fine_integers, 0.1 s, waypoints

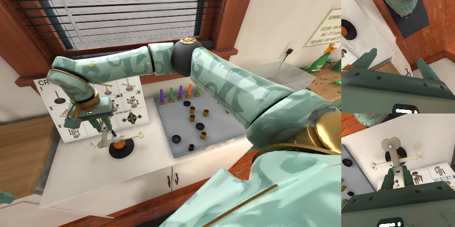R 513 -14 180, 0 1 -100, 37 93 1, 24. L 352 240 262, 0 0 -100, -45 89 0, 110. Base. Head -37 48. Camera 154 -47 552, 54 -40 -74, -60 -80 0
51310,-1370,18016,5834,30841,173,2376,35207,24016,26247,7263,-30551,20,11000,0,0,0,-6388,8334

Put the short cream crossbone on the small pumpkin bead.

52077,-2686,17616,5773,30848,172,1849,35105,23935,26240,7265,-30493,76,11000,70,11,4,-6375,8338
